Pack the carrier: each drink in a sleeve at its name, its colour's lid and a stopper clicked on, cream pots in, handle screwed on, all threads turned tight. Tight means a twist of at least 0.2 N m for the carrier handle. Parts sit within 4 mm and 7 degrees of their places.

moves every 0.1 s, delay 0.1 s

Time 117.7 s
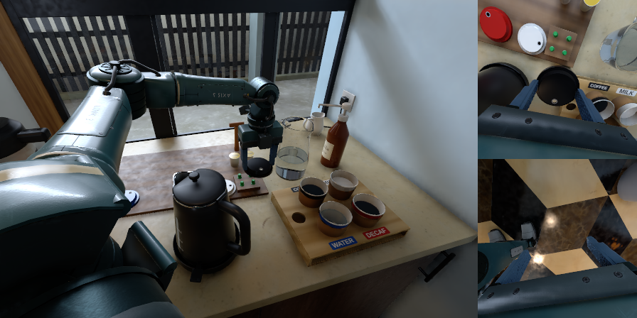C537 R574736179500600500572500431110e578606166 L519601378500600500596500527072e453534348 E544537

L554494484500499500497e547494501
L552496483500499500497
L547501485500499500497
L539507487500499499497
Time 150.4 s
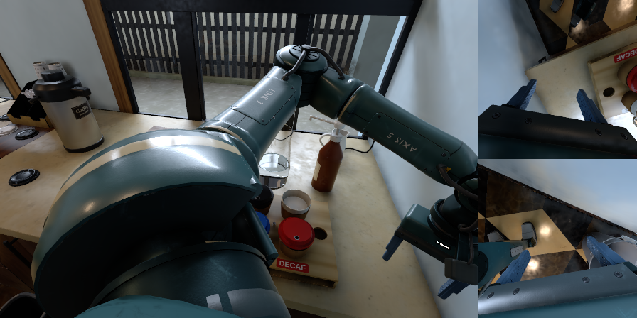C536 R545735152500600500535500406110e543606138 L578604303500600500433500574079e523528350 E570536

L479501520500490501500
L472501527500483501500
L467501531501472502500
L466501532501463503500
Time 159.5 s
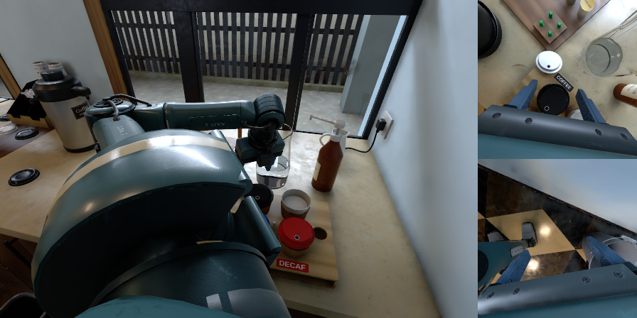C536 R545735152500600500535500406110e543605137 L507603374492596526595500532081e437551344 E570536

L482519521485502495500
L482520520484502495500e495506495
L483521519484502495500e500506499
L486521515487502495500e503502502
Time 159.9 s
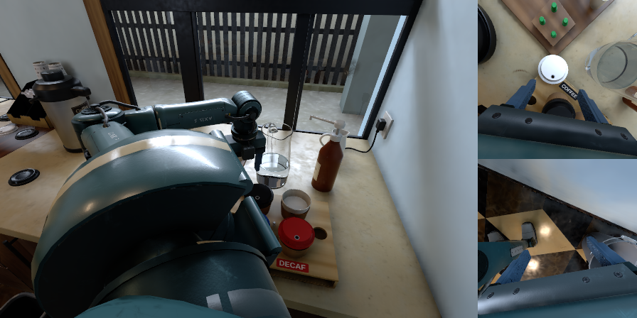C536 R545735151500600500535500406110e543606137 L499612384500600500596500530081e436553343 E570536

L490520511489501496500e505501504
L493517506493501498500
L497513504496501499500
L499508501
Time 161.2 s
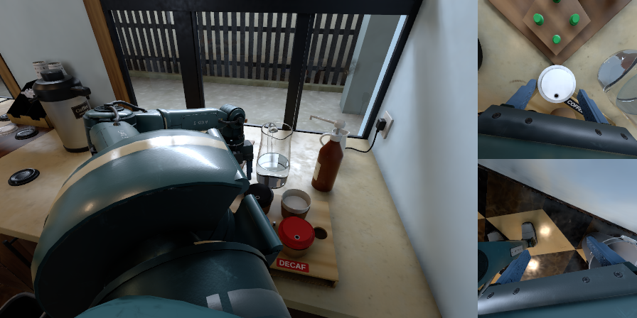C536 R545735151500600500535500406110e543605137 L496625386504599488596500528081e439552345 E570536

L500515500500499500497e502502501
L500510500500500500497
L500505500
L500502500500500500497
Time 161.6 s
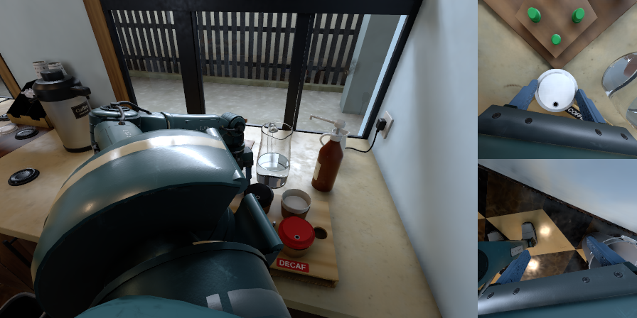C536 R545735152500600500535500406110e543605137 L496629386504599488596500528075e440553346 E570536

hold
L500502500500500500497
hold
L500502500500500500497
L500501500500500500497
L500495500500500500497
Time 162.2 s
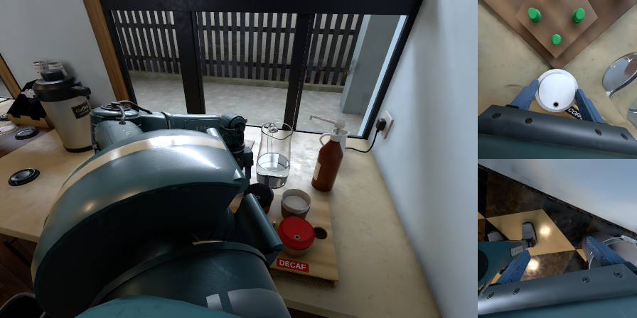C536 R545735152500600500535500406110e543605137 L496629386503599488596500528072e440553346 E570536

L500486500500500500497
L501472499500500500497
L502462498501501500497e493502494
L505462495503504500497e494502495
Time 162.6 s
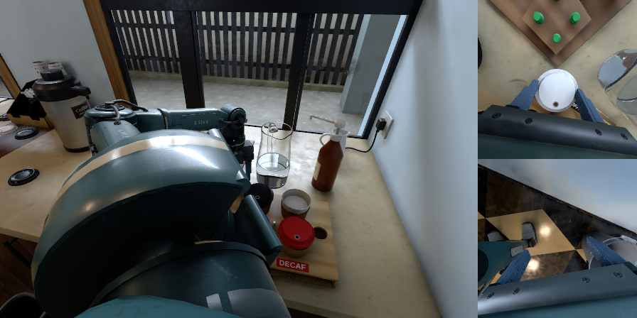C536 R545735151500600500535500406110e543605137 L496619386503599488596500528071e438553344 E570536

L510466490505508501497e496499497
L516472484508512502497e498497499
L521475481510514502497e501498501
L524480477511515502497e503498503
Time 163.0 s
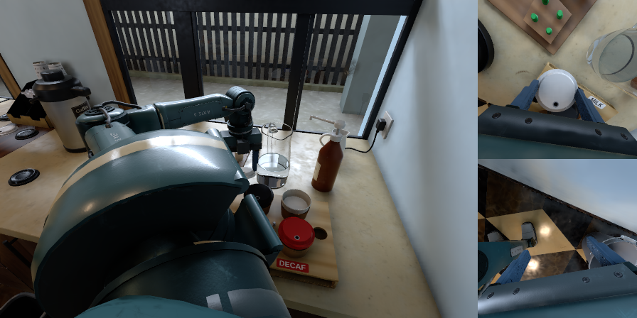C536 R545735151500600500535500406110e543606137 L503606380500600499599500513071e437552343 E570536

L527483476511515501497e505496505
L528487474510515500497e509496507
L529489474510515499497
L530491473510515498497
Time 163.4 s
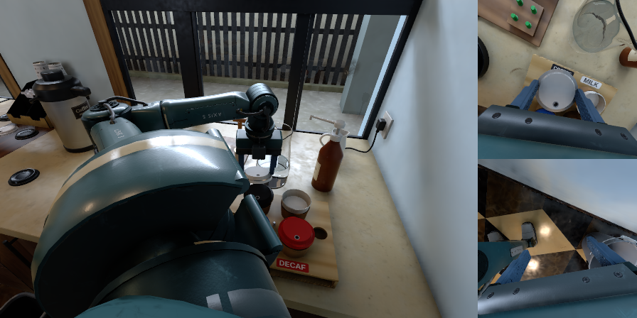C536 R545735151500600500535500406110e543605137 L516599368502598517599500487071e440551346 E570536

L530493473510515498497
L528497475509513498497
L524501478507511498497
L516506485505507498497
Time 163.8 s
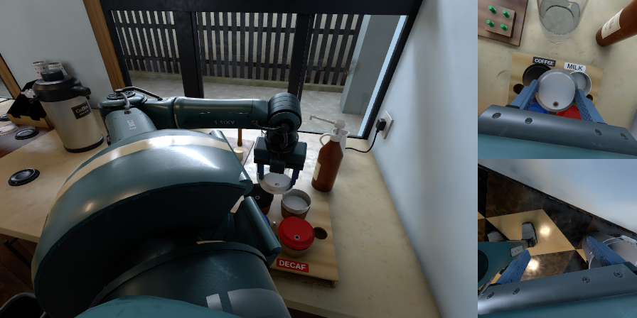C536 R545735151500600500535500406110e543605137 L527599358509595528595500470071e447547351 E570536

L510509492502503499497
L504507497501501500497
L501503499500500500497
hold
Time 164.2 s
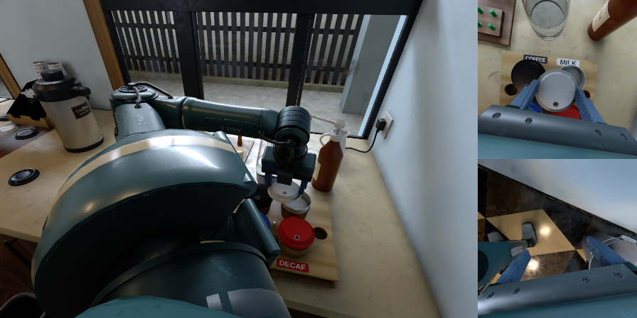C536 R545735151500600500535500406110e543605137 L529601356510595529595500468071e449546352 E570536

L500500500
hold
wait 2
L506501502
L512503504501500500500
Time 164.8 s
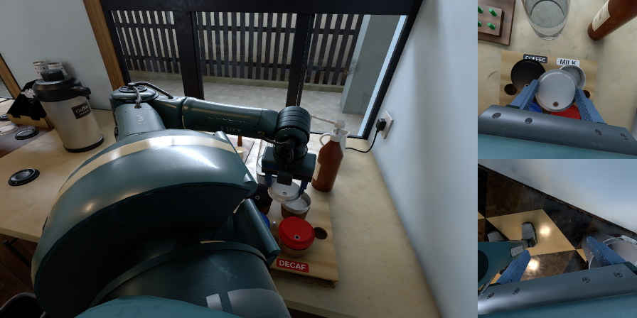C536 R545735152500600500535500406110e543605137 L530601357510595529595500468071e450545353 E570536

L516505505502500499497
L516506505502500499497
L515508505501500500497
L514510505501500500497
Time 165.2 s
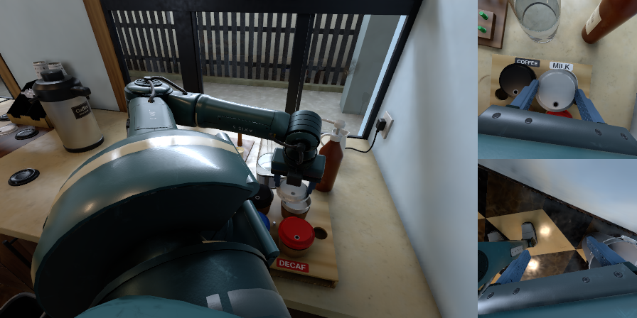C536 R545735151500600500535500406110e543605137 L536604359510594531595500468071e457543356 E570536

L510513504501500499497
L506516502501500499497
L502518500501501499497
L500518500501501500497
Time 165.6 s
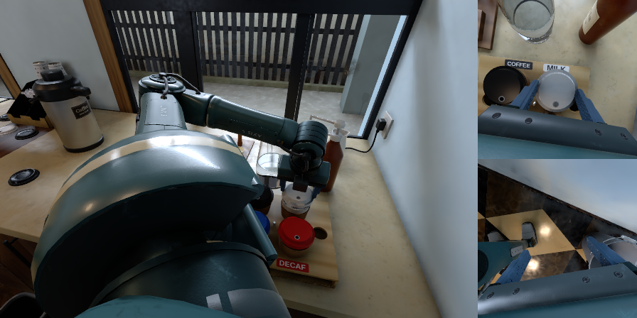C536 R545735151500600500535500406110e543605137 L539610360511594533595500468071e461542357 E570536

L500516500500500500497
L500517500499500500497
L500519500499500500497
L500521500
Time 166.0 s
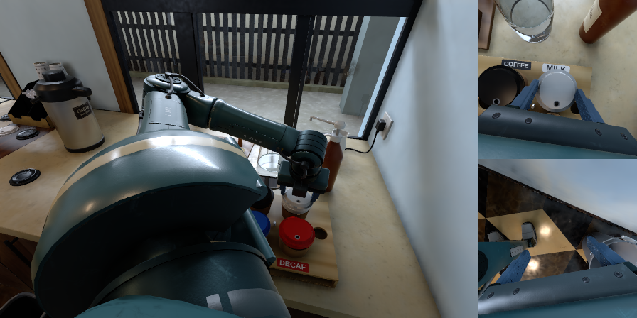C536 R545736152500600500535500406110e543606138 L540612361511593536595502468071e464542359 E570536

L499521501
L499521501
hold
hold
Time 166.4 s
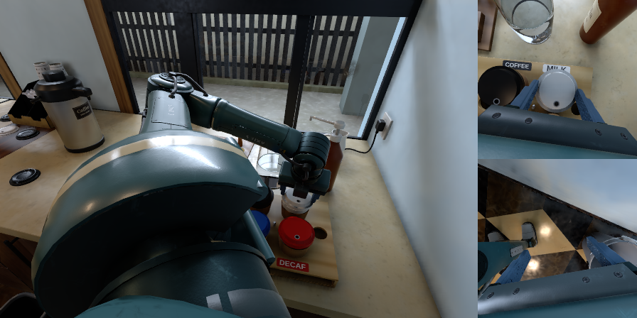C536 R545736153500600500535500406110e543606139 L540612361510593537595503468071e465542359 E570536

L499515500
L499508500
L499499500
L498490500
L494483498498499499500
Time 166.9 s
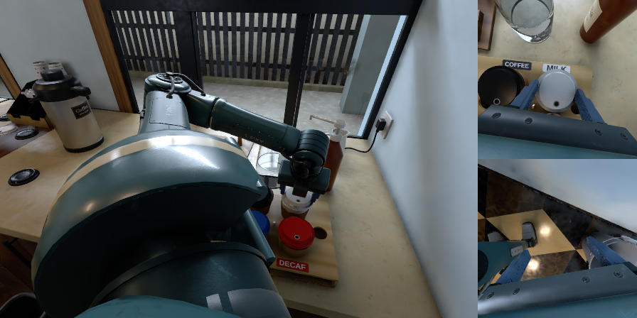C536 R545735151500600500535500406110e543605137 L539611360511593534595501468069e461542357 E570536

L489482496498500500497
L483483495498500500500
L483488495498500500497e480507491
Le490505495
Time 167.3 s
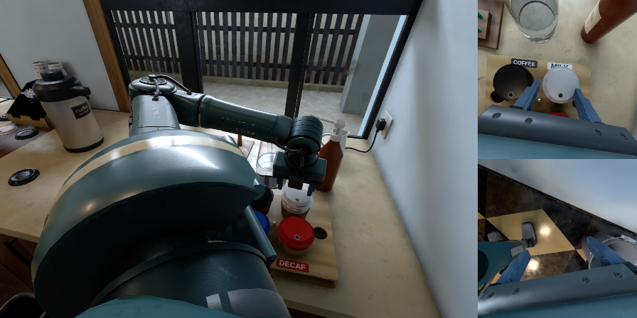C536 R545735152500600500535500406110e543605137 L533603358511594531595499468062e453544354 E570536

hold
hold
hold
R500500500 L501501500498500501518
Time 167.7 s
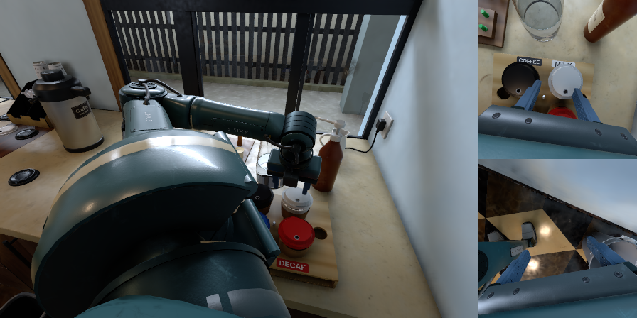C536 R545735151500600500535500406110e543605137 L533603358511595531595499468062e453545354 E570536

L503502501495500502500
L506504502491501503500
L507506502487501505500
L508507502485500506500
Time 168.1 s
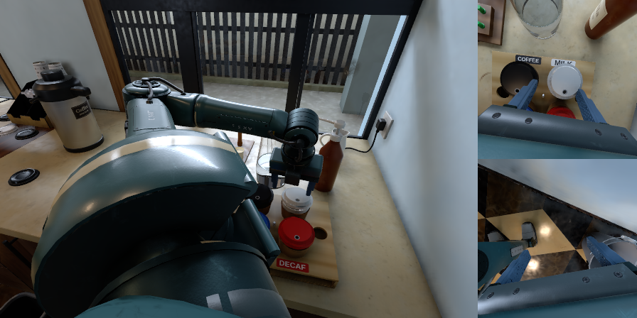C536 R545735152500600500535500406110e543605137 L534605358508597521595500467080e457543356 E570536

L510507503484500506500
L509506503484501506500
L508505502486501505500
L506503501490501504500
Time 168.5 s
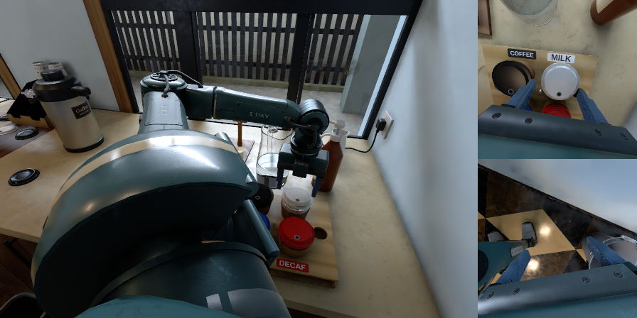C536 R545735151500600500535500406110e543605137 L538607359498600498594501467080e465541359 E570536

L504501501494500503500
L501501500497500501500
L500501500
hold
